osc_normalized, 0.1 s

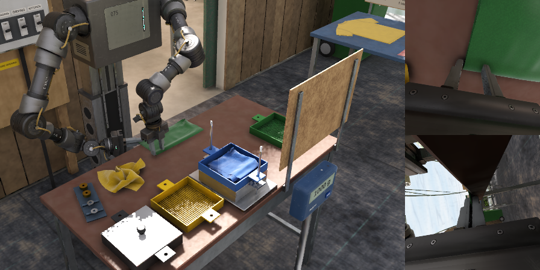R 254 -84 1, 51 86 -2, -1 -2 -100, 3. L 375 -88 18, 0 10 -100, 1 100 10, 36. Base. Camera 1505 -1012 1049, -57 61 -55, 72 69 1

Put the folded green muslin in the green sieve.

[0.000, 0.000, 0.000, 0.000, 0.000, 0.000, 1.00, 0.001, -0.001, -0.007, 0.000, 0.000, 0.000, 0.34, 0.000, 0.000, 0.000]
